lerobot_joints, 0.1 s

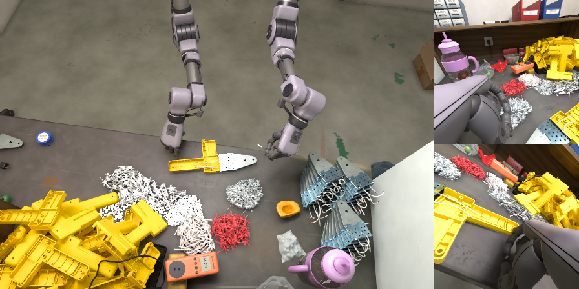R joints 15 -5 79 -22 -60 28, 569 -272 8, 0 -1 -100, 92 -39 0, 7, tips 15 31 108, 22 62 110, 5 43 74, -11 40 66, -27 38 59. L joints 42 -13 65 20 -68 3, 689 36 164, -6 -50 -86, -98 19 -4, 0, tips 15 -39 108, 21 -51 109, 5 -44 65, -12 -42 57, -28 -40 52. Torso joints 457. Base. Camera 1089 -215 1132, -42 8 -91, 12 99 3
{"right_j1.pos": 14.8, "right_j2.pos": -5.1, "right_j3.pos": 78.6, "right_j4.pos": -21.7, "right_j5.pos": -59.8, "right_j6.pos": 28.0, "right_grip.pos": 7, "right_thumb_x.pos": 15.2, "right_thumb_y.pos": 30.8, "right_thumb_z.pos": 108.4, "right_index_x.pos": 22.2, "right_index_y.pos": 62.0, "right_index_z.pos": 109.6, "right_middle_x.pos": 5.0, "right_middle_y.pos": 43.5, "right_middle_z.pos": 74.0, "right_ring_x.pos": -11.3, "right_ring_y.pos": 40.3, "right_ring_z.pos": 66.0, "right_little_x.pos": -27.0, "right_little_y.pos": 37.5, "right_little_z.pos": 59.5, "left_j1.pos": 41.5, "left_j2.pos": -12.7, "left_j3.pos": 65.1, "left_j4.pos": 19.6, "left_j5.pos": -68.5, "left_j6.pos": 3.4, "left_grip.pos": 0, "left_thumb_x.pos": 15.3, "left_thumb_y.pos": -39.4, "left_thumb_z.pos": 107.6, "left_index_x.pos": 21.3, "left_index_y.pos": -51.5, "left_index_z.pos": 109.1, "left_middle_x.pos": 5.0, "left_middle_y.pos": -44.0, "left_middle_z.pos": 65.0, "left_ring_x.pos": -11.7, "left_ring_y.pos": -41.8, "left_ring_z.pos": 57.0, "left_little_x.pos": -27.6, "left_little_y.pos": -39.6, "left_little_z.pos": 51.8, "t1.pos": 457.5, "forward.pos": 0.0, "left.pos": 0.0, "turn_left.pos": 0.0}

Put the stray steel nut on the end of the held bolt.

{"right_j1.pos": 14.8, "right_j2.pos": -5.0, "right_j3.pos": 77.5, "right_j4.pos": -21.8, "right_j5.pos": -58.7, "right_j6.pos": 28.5, "right_grip.pos": 7, "right_thumb_x.pos": 15.3, "right_thumb_y.pos": 30.9, "right_thumb_z.pos": 108.4, "right_index_x.pos": 22.2, "right_index_y.pos": 61.6, "right_index_z.pos": 109.7, "right_middle_x.pos": 5.0, "right_middle_y.pos": 43.6, "right_middle_z.pos": 73.3, "right_ring_x.pos": -11.4, "right_ring_y.pos": 40.3, "right_ring_z.pos": 65.3, "right_little_x.pos": -27.1, "right_little_y.pos": 37.5, "right_little_z.pos": 59.6, "left_j1.pos": 41.5, "left_j2.pos": -12.7, "left_j3.pos": 65.0, "left_j4.pos": 19.6, "left_j5.pos": -68.5, "left_j6.pos": 3.4, "left_grip.pos": 0, "left_thumb_x.pos": 16.5, "left_thumb_y.pos": -42.7, "left_thumb_z.pos": 105.9, "left_index_x.pos": 21.3, "left_index_y.pos": -47.5, "left_index_z.pos": 106.2, "left_middle_x.pos": 5.0, "left_middle_y.pos": -44.0, "left_middle_z.pos": 65.8, "left_ring_x.pos": -11.4, "left_ring_y.pos": -41.1, "left_ring_z.pos": 57.6, "left_little_x.pos": -27.4, "left_little_y.pos": -39.7, "left_little_z.pos": 51.7, "t1.pos": 457.5, "forward.pos": 0.0, "left.pos": 0.0, "turn_left.pos": 0.0}
